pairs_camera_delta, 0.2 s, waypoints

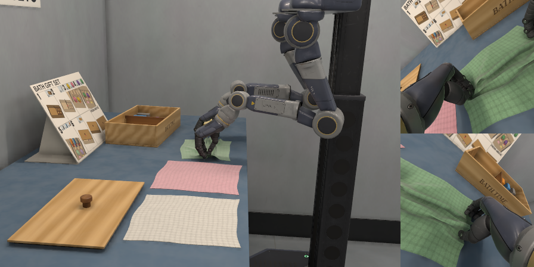R 31 19 1728, -4 98 21, -99 -6 9, 45, tips 15 16 124, 21 75 125, 4 77 126, -12 76 122, -28 78 109. L 19 72 1524, -3 95 30, 99 6 -9, 0, tips 13 -37 123, 22 -46 124, 4 -46 125, -12 -47 122, -28 -49 109. Base. Camera 475, 2 -97 -26

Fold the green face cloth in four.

R: position x=+1 y=+3 z=+0 rotation rx=-0.1 ry=+0.0 rz=-0.3 grip=-16 thumb thumb_x=+0 thumb_y=+4 thumb_z=+0 index index_x=+0 index_y=+0 index_z=+0 middle middle_x=+0 middle_y=-4 middle_z=-1 ring ring_x=+0 ring_y=+0 ring_z=+0 little little_x=+0 little_y=+0 little_z=+0 | L: position x=+1 y=+3 z=+1 rotation rx=+0.0 ry=+0.1 rz=-0.3 thumb thumb_x=+7 thumb_y=-30 thumb_z=-15 index index_x=-4 index_y=+18 index_z=-9 middle middle_x=+1 middle_y=+9 middle_z=-5 ring ring_x=+0 ring_y=+0 ring_z=+0 little little_x=+0 little_y=+0 little_z=+0 | base forward=+0 left=+0 turn_left=+0.0
